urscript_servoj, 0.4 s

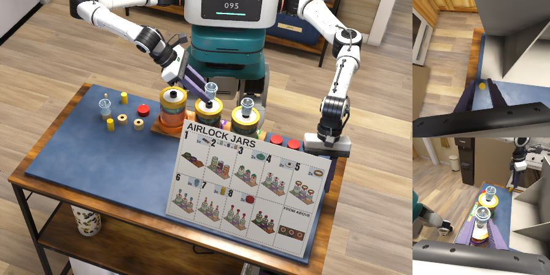R joints 105 54 -97 108 -54 55 142, 452 -69 208, 7 70 -71, 99 -10 -1, 34. L joints 93 27 -96 47 89 -70 18, 712 283 91, 34 -1 -94, -4 -100 0, 37. Torso joints 377. Base. Camera 1689 -67 1318, -69 0 -73, -4 100 4
servoj([1.8315, 0.9422, -1.6843, 1.8867, -0.9403, 0.9582, 2.4814]) # right
rq_move(188) # right
servoj([1.6264, 0.4763, -1.6719, 0.8129, 1.5538, -1.2165, 0.3092]) # left
rq_move(182) # left
set_torso([0.377])
set_base([0.000, 0.000, 0.0000])

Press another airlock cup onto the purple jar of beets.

servoj([1.8043, 0.9456, -1.6963, 1.8913, -0.9559, 0.9372, 2.4665]) # right
rq_move(213) # right
set_base([0.000, 0.000, -0.0003])
